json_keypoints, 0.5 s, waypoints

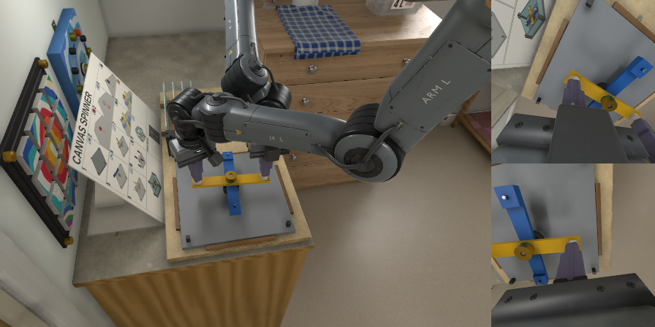R 191 -34 920, 1 1 -100, -100 -1 -1, 0. L 363 -45 920, -1 0 -100, -94 -33 1, 0. Base. Camera 373 506 1572, -16 -65 -74, -98 19 4
{"right": {"points": [190.0, -35.0, 1040.4, 200.6, -33.9, 920.5, 180.6, -34.1, 920.4]}, "left": {"points": [364.0, -44.5, 1040.2, 353.9, -48.4, 920.3, 372.7, -41.7, 920.1]}, "base": [0.0, 0.0, 0.000]}

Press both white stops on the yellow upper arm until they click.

{"right": {"points": [189.1, -37.6, 1048.0, 199.5, -38.0, 928.0, 179.5, -38.2, 927.9]}, "left": {"points": [361.7, -39.7, 1048.6, 352.8, -43.5, 928.6, 371.6, -36.7, 928.6]}, "base": [-0.1, 0.0, 0.000]}
